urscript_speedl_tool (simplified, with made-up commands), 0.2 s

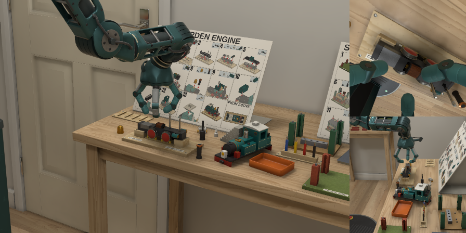R -40 549 1566, 1 100 0, 84 0 -54, 45, tips 0 -37 144, 24 14 136, -24 14 137. Base. Camera 1433, 1 33 94, 100 -2 0

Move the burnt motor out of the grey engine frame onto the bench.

speedl(in_tool([-0.002, -0.007, 0.014, 0.00, 0.00, -0.05]), a=5)
rq_move(191)
set_thumb([0.000, 0.031, -0.013])
set_index([-0.006, -0.003, 0.000])
set_middle([0.005, -0.004, -0.001])
set_base([0.000, 0.000, 0.00])
